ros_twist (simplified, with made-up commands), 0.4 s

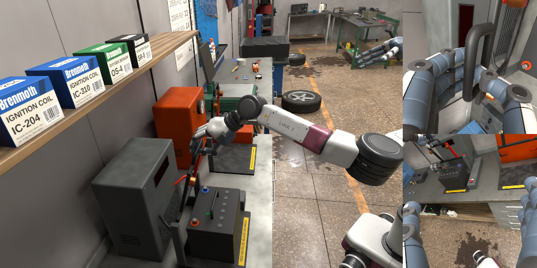R 373 -31 1401, 45 81 -37, 76 -57 -32, 126, tips 0 -75 145, 23 74 147, 0 74 147, -23 74 147. L 551 773 1269, 60 47 -64, -51 -39 -76, 0, tips 0 10 143, 23 -8 145, 0 -8 146, -23 -8 145. Camera -41 1183 1730, 70 -51 -49, -63 -77 -9

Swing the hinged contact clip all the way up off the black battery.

right_twist: {linear: {x: 0.000, y: 0.000, z: 0.000}, angular: {x: 0.00, y: 0.00, z: 0.00}}
right_gripper: {position: 0.126}
right_thumb: {thumb_x: 0.000, thumb_y: 0.000, thumb_z: 0.000}
right_index: {index_x: 0.000, index_y: 0.000, index_z: 0.000}
right_middle: {middle_x: 0.000, middle_y: 0.000, middle_z: 0.000}
right_ring: {ring_x: 0.000, ring_y: 0.000, ring_z: 0.000}
left_twist: {linear: {x: 0.073, y: 0.055, z: 0.021}, angular: {x: 0.03, y: -0.04, z: 0.00}}
left_gripper: {position: 0.000}
left_thumb: {thumb_x: 0.000, thumb_y: 0.004, thumb_z: 0.003}
left_index: {index_x: 0.000, index_y: -0.003, index_z: 0.004}
left_middle: {middle_x: 0.000, middle_y: -0.004, middle_z: 0.004}
left_ring: {ring_x: 0.000, ring_y: -0.003, ring_z: 0.003}
